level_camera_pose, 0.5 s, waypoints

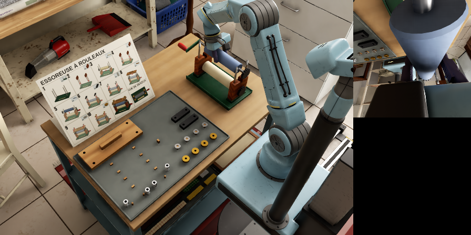R 172 993 1109, 22 94 -26, 74 1 67, 47. Base. Camera 1168, 0 78 62, 100 0 0
R543748527522594474574501567047 B500500500

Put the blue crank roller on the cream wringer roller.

R543750527522594474575501567037
